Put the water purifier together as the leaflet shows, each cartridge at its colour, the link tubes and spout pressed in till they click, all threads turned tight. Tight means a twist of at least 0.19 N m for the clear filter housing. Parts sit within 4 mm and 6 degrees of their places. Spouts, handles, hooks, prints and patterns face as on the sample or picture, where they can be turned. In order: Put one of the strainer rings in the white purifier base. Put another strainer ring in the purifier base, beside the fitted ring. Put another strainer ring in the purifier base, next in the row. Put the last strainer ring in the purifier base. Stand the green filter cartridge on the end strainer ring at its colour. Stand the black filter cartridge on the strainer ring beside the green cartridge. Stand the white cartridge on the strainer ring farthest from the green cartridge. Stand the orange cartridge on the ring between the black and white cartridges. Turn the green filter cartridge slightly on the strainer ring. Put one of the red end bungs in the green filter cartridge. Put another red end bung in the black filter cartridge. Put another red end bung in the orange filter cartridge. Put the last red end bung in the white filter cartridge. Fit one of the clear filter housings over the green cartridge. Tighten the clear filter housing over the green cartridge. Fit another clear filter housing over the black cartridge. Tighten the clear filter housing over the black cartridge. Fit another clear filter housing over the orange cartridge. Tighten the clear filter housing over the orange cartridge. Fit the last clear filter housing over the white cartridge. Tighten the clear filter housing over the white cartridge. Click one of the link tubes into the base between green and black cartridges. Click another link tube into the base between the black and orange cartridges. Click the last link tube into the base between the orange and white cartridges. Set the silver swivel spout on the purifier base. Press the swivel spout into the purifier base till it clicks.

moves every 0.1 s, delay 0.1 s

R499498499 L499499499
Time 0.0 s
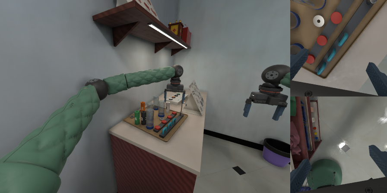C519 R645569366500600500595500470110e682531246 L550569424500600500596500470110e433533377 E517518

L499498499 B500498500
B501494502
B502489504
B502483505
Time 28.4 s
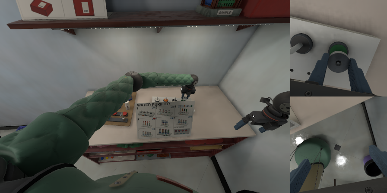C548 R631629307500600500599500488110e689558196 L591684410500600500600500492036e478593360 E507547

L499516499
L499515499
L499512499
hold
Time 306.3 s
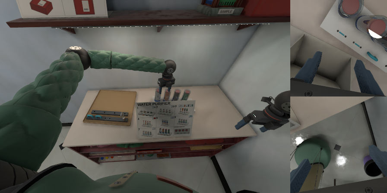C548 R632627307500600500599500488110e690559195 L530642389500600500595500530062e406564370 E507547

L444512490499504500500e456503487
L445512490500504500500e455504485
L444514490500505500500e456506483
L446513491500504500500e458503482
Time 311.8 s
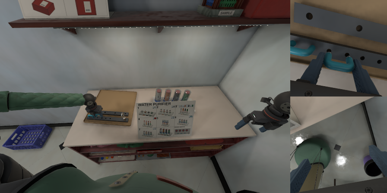C548 R634628308500600500599500488110e692559196 L400687368500600500600500493051e318565298 E507547

L539466506
L546473507500498500500
L549478507500497500500
L550482507500497500500e525500540
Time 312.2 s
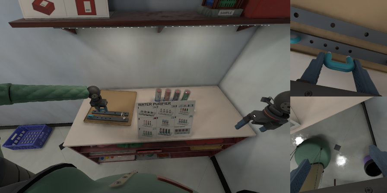C548 R634628308500600500599500488110e691559197 L417674371500600500600500496051e323565309 E507547

L552484507500498500500
L551486507500498500500
L553487507500498499500
L552487507500498499500e535503540
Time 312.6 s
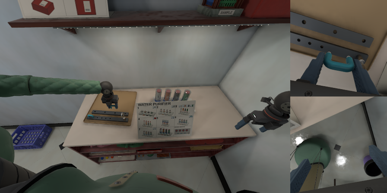C548 R634628308500600500599500488110e691559196 L440667374500600500600500500051e335566326 E507547

L551487507500498500500e539501541
L552487508500498500500e541501540
L551488507500498499500e541503536
L551487507500498499500e542503534
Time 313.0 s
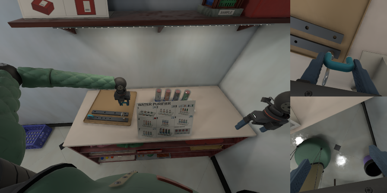C548 R633628308500600500599500488110e691559196 L463662377500600499600500503051e351566342 E507547

L550487507500498500500e545504533
L551486507500498500500e547502532
L552487507500498499500e548501530
L552486507500498499500
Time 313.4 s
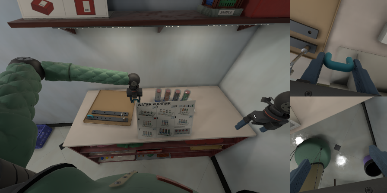C548 R633628308500600500599500488110e691559196 L485657381500600499600500506051e370566355 E507547

L551486507500498500500
L552487508501498500500
L552487508501498499500e553499522
L551487507500498499500
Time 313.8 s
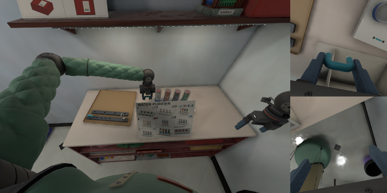C548 R633628308500600500599500488110e690558196 L508652384500600499600500509051e389566364 E507547

L551486507500498500500
L551488507500497500500
L551489508e555499513
L552493508501498499500
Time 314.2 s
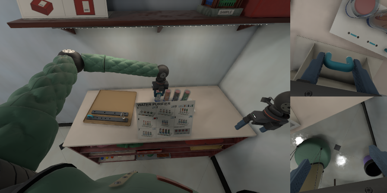C548 R633628307500600500599500488110e690559196 L530647388500600498599501513051e411565370 E507547

L550499509501497499500
L544513509500497499500
L538524510e548520501
L525534509501501500500e540521499
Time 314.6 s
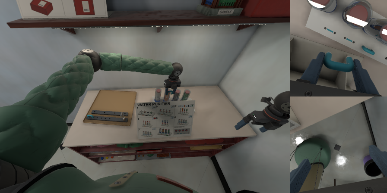C548 R632628307500600500599500488110e689558196 L551650392500600498599500517051e430570372 E507547

L515538507501504500500e530523497
L508538504500505499500e522525496
L505535502500505499500
L502534498501506500500
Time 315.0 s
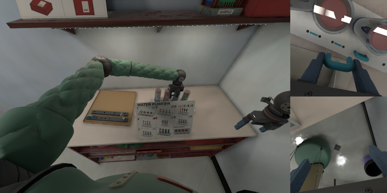C548 R632628307500600500599500488110e689558196 L558666395500600498599500511051e438579371 E507547

L499531493501506500500
L498528491500507500500
L497525492500508500500e510514496
L497523493500508500500
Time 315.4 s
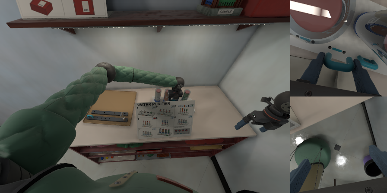C548 R632628307500600500599500488110e690558196 L558680393500600498600500501051e440586369 E507547

L498518494500507500500
L498511496
L498502498
hold
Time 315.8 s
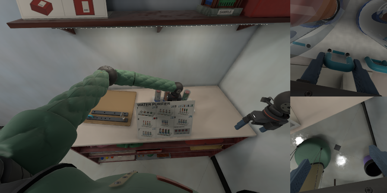C548 R632628307500600500599500488110e689558196 L558687391499600498600500494051e441588369 E507547

L499498499
hold
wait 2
L498498499
hold
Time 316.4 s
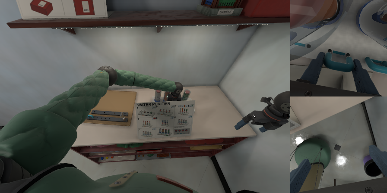C548 R632628307500600500599500488110e689558196 L558687391499600498600500494051e441588369 E507547

hold
hold
L499503499501500500500
L499508498
L499509498
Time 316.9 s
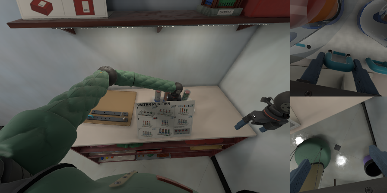C548 R632628307500600500599500488110e690558196 L558689391499600499600501494051e441590368 E507547

L499507499
hold
hold
hold
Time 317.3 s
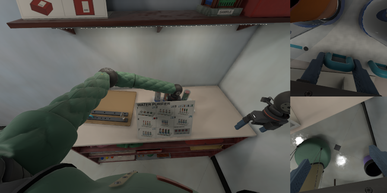C548 R632628307500600500599500488110e689558196 L558691391499600499600501494051e441591368 E507547

L499502499
L499505499
L498506499
L498506499
L498509499e510506498
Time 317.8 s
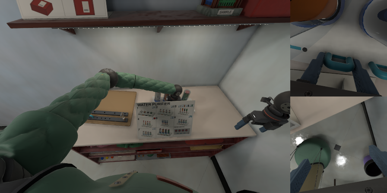C548 R632628308500600500599500488110e690558196 L558693391500600500600500494051e442592368 E507547

L498511499
L498511499
hold
hold
